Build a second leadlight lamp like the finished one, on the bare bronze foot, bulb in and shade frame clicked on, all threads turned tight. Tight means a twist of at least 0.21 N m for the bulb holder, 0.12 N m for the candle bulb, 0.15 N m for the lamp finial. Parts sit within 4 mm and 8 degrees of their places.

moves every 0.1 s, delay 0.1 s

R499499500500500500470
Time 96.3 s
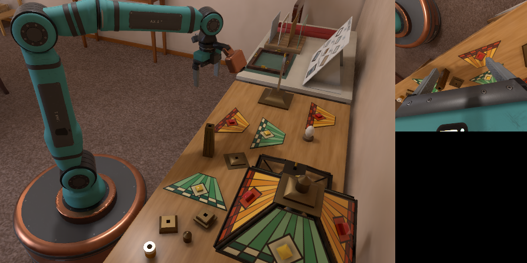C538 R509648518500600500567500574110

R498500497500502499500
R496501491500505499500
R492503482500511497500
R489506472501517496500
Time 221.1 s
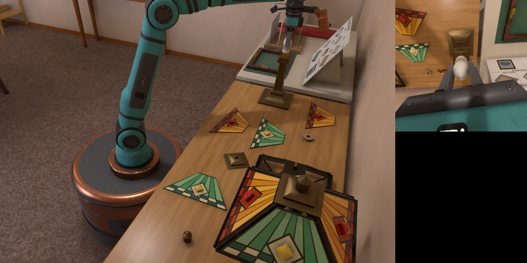C538 R599633573500600500534500594032

R499499500500568500500
R499499500500569500500
R499499500500569500500
R499499500500569500500
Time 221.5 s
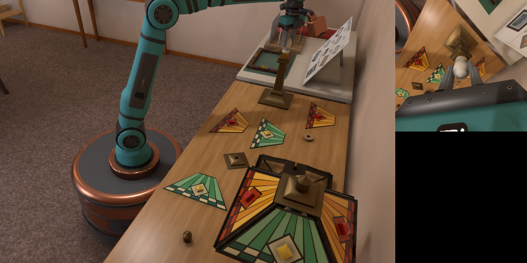C538 R599633573500600500590500544032

R499499500500569500500
R499499500500569500500
R499499500501569500500
R499499500501568500500
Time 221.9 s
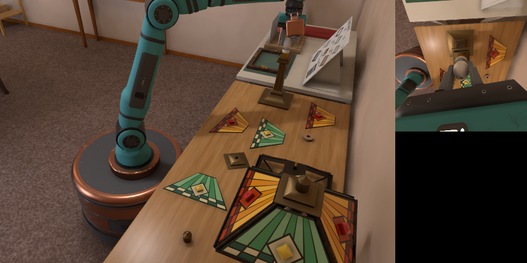C538 R599633573500600500595500467032

R499499500501565500500
R499499500500547500500
hold
hold
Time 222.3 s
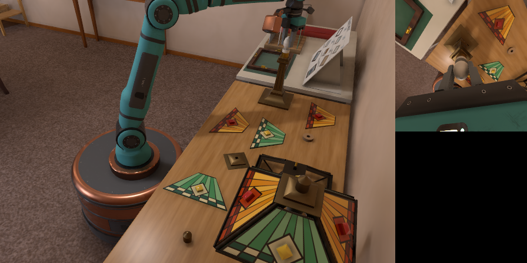C538 R599633573500600500549500413032

R498499500501502500500
hold
hold
hold
R499499500500497500510
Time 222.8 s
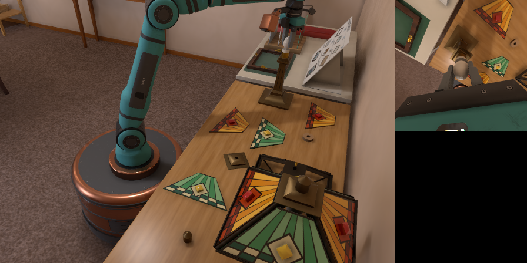C538 R599633573500600500542500409032

R499499500500492500500
R499499500500483500500
R498498500501472500500
R498498500500456500500
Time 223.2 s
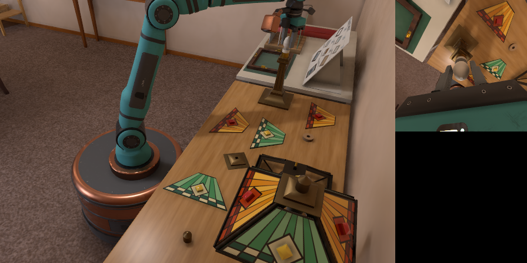C538 R600633573500600500552500415042

R498498500500442500500
R499499500500433500500
R499499500500429500500
R499499500500428500500
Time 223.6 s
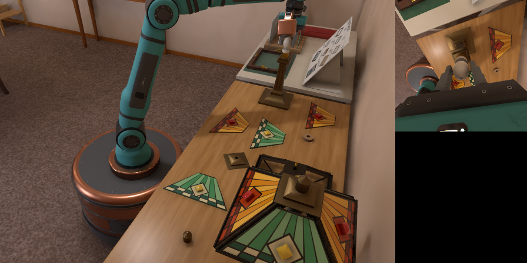C538 R600633573500600500593501462042

R498498500500427499500
R498498500500427499500
R498498500500427499500
R498498500500427499500
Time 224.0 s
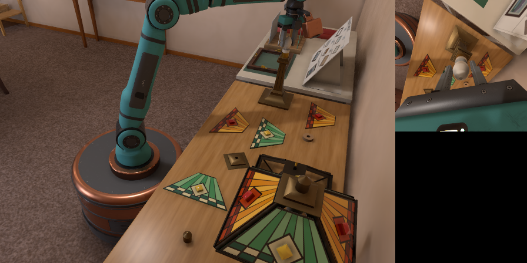C538 R599633573499600500591500542042

R499498500500427499500
R499498500500427499500
R499499500500428499500
R498499500500428500500
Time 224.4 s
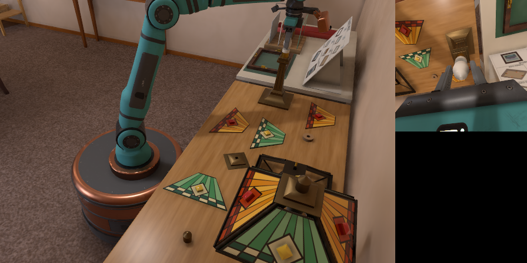C538 R600633573500600500530500595042

R498499500500428500500
R498498500500427500500
R499498500501427500500
R499498500501427500500
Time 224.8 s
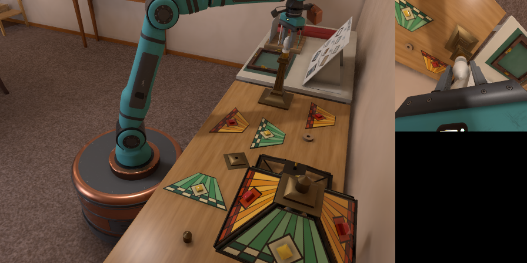C538 R599633573500600500451500587042

R499499499500427500500
R499499500500427500500
R498498500500431500500
R498498500500450500500
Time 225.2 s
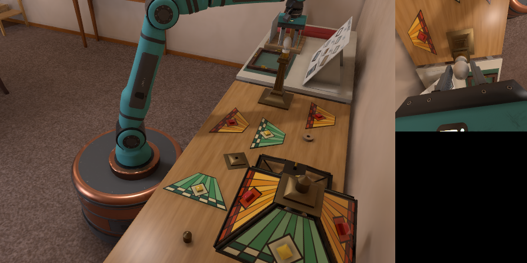C538 R599633573500600500403500523042

hold
hold
R499499500500498500486
hold
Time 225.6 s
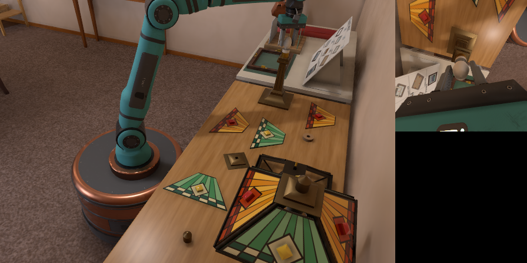C538 R599633573500600500401500489042

hold
hold
R498498500500502500500
R498499500500510500495
R498499500500522500500
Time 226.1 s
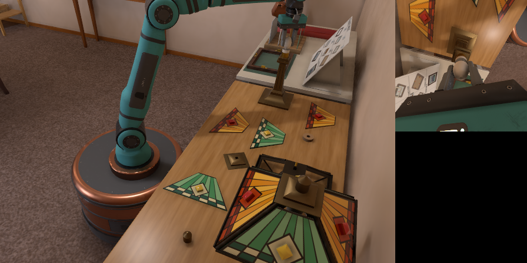C538 R599633573500600500400500490032

R498499500500538500500
R498499500500552500500
R498499500500561500500
R498499500500564500500
